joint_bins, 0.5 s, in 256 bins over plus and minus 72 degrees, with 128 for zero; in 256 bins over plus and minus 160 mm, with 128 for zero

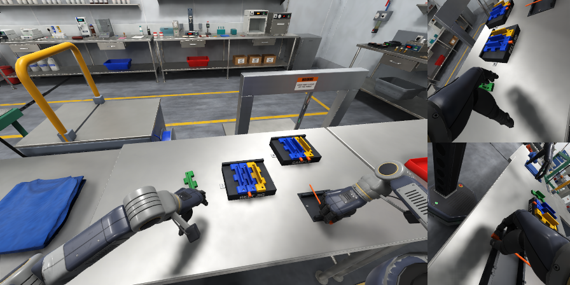R joints 90 70 -89 70 105 -96 -109, 336 -457 32, 0 0 -100, 0 100 0, 1, tips 19 34 125, 20 58 125, 6 44 74, -10 40 66, -22 39 59. L joints 39 48 -84 122 36 -82 28, 381 16 94, -1 0 -100, -74 67 0, 96, tips 15 12 123, 21 -106 124, 4 -106 125, -13 -107 122, -28 -104 102. Torso joints 599. Base. Camera 117 -13 621, 76 -10 -64, -13 -99 0

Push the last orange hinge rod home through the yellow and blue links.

131 132 129 140 132 128 137 0 129 129 127 128 128 128 128 128 128 128 128 128 128 128 128 128 128 128 128 128 128 128 255 128 128 128 128 128 128 128 128 128 128 128 128 128 128 128 127 128 128 128
